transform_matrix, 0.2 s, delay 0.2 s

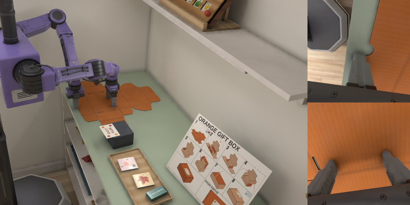R 557 6 815, 1 0 -100, 15 99 0, 88. L 347 37 812, 0 0 -100, 99 -13 0, 0. Base. Camera -214 -1499 1874, 50 69 -53, 84 -54 9
right matrix: -0.989 0.147 0.006 0.557 0.147 0.989 0.000 0.006 -0.005 0.001 -1.000 0.815; gripper: 0.088
left matrix: 0.134 0.991 0.002 0.347 0.991 -0.134 0.003 0.037 0.003 0.001 -1.000 0.812; gripper: 0.000
base: 0.000 0.000 0.000

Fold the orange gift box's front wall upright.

right matrix: -0.989 0.145 0.001 0.557 0.145 0.989 0.004 0.006 0.000 0.004 -1.000 0.801
left matrix: 0.123 0.987 0.107 0.360 0.992 -0.122 -0.012 0.033 0.001 0.108 -0.994 0.815
